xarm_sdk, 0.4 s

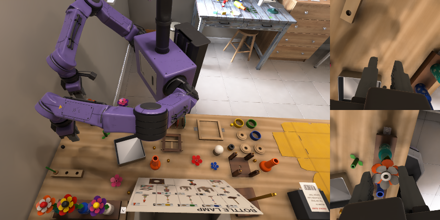R 462 -24 225, 0 0 -100, -18 -98 0, 39. L 541 141 189, 5 -1 -100, -21 -98 0, 24. Base. Camera 382 580 833, -32 -49 -81, -87 48 5
right.set_servo_cartesian([461.6, -23.5, 225.2, 179.9, -0.1, -10.6])
right.set_gripper_position(357)
left.set_servo_cartesian([540.9, 140.6, 188.7, 179.9, -3.2, -11.9])
left.set_gripper_position(214)
base.move(0.0, 0.0, 0.0)

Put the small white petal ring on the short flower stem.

right.set_servo_cartesian([459.6, -21.4, 226.1, 180.0, -0.1, -11.8])
right.set_gripper_position(338)
left.set_servo_cartesian([651.9, 173.8, 159.5, 179.8, -5.3, -11.8])
